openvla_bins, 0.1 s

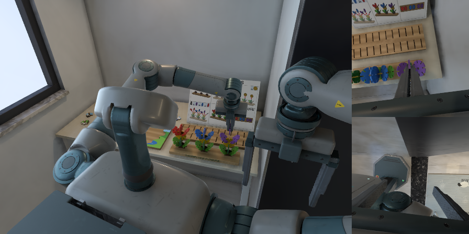R 228 160 514, 5 84 54, 89 20 -40, 128. L 258 52 1088, 15 62 77, 95 12 -29, 3. Base. Camera 845, -5 -84 -54

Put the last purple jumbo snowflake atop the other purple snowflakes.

128 128 128 128 128 128 255 128 129 129 128 128 128 0 128 128 128
